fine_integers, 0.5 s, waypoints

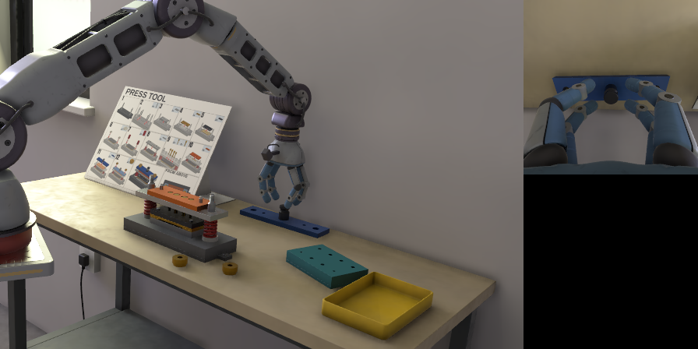R 971 119 869, 1 0 -100, -45 89 0, 43, tips 19 -29 147, 18 29 147, -18 29 147, -18 -29 147. Camera 214 -1160 1308, 46 85 -25, 89 -46 8
97120,11907,86904,-7267,30514,-48,4255,1866,-2946,14661,1842,2910,14675,-1842,2910,14673,-1842,-2904,14663

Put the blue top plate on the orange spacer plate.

96935,11904,85928,-7266,30539,-77,3365,1866,-2446,14661,1842,2409,14675,-1842,2410,14673,-1842,-2404,14663
